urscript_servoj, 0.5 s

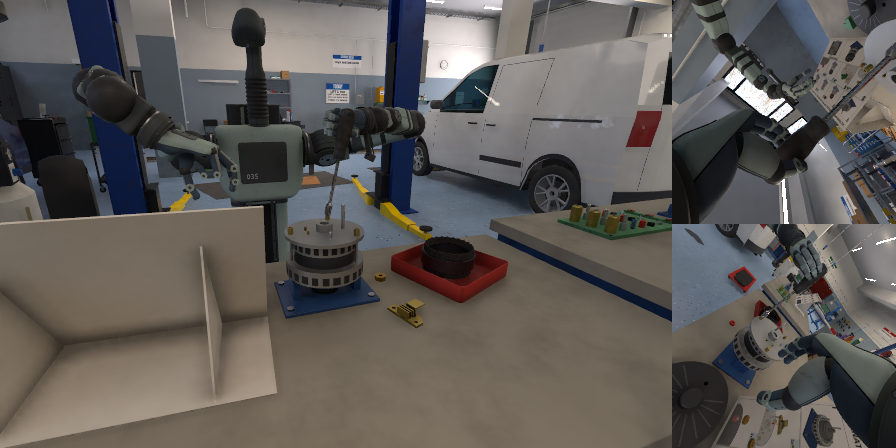R joints 135 35 43 77 8 -62 -83, 551 -138 242, 3 21 -98, 11 97 21, 53, tips 13 7 104, 20 72 105, 6 72 106, -8 34 55. L joints 135 70 61 127 3 1 -149, 510 122 336, 96 -26 -11, 24 96 -16, 26, tips 13 -16 105, 18 -54 105, 4 -54 105, -11 -54 102. Torso joints 622. Base. Camera 1192 -116 384, -90 30 -33, 31 95 1
servoj([2.3514, 0.6101, 0.7452, 1.3390, 0.1460, -1.0802, -1.4557]) # right
rq_move(87) # right
set_thumb([0.013, 0.007, 0.104]) # right
set_index([0.020, 0.072, 0.105]) # right
set_middle([0.006, 0.072, 0.106]) # right
set_ring([-0.008, 0.034, 0.055]) # right
servoj([2.3588, 1.2226, 1.0702, 2.2214, 0.0476, 0.0251, -2.5984]) # left
rq_move(174) # left
set_thumb([0.013, -0.016, 0.105]) # left
set_index([0.018, -0.054, 0.105]) # left
set_middle([0.004, -0.054, 0.105]) # left
set_ring([-0.011, -0.054, 0.102]) # left
set_torso([0.622])
set_base([0.000, 0.000, 0.0000])

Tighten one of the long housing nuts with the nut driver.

servoj([2.3498, 0.6070, 0.7465, 1.3359, 0.1461, -1.0802, -1.4542]) # right
rq_move(86) # right
set_index([0.020, 0.073, 0.105]) # right
set_middle([0.005, 0.072, 0.105]) # right
set_ring([-0.009, 0.034, 0.055]) # right
servoj([2.4195, 1.1218, 1.0690, 2.1993, 0.1284, -0.0430, -2.6738]) # left
rq_move(222) # left
set_thumb([0.021, -0.052, 0.091]) # left
set_index([0.017, -0.035, 0.098]) # left
set_middle([0.004, -0.044, 0.101]) # left
set_ring([-0.010, -0.048, 0.101]) # left
set_base([0.000, 0.000, -0.0002])
